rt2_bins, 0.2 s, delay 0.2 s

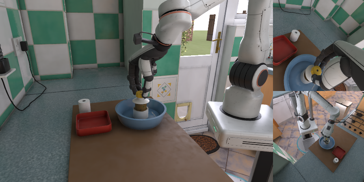R 498 183 129, 0 1 -100, 65 -76 -1, 26, tips 22 43 176, 33 91 177, 8 90 176, -14 60 80, -31 59 72. Base. Camera 417 819 375, 14 -92 -36, -99 -15 0

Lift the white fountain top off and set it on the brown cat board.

0 128 128 129 128 128 188 234 128 128 128 128 128 128 128 128 128 128 128 128 128 128 128 128 128 128
